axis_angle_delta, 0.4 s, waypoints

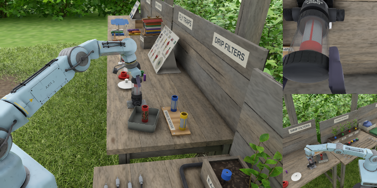R 803 30 141, 18 -12 -98, 53 85 -1, 56. Camera -60 -641 669, 71 51 -49, 59 -81 1

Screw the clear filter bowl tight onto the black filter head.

position: -2.0 0.9 0.0; rotation: 0.00 0.00 1.00 43.6; gripper: 6.8
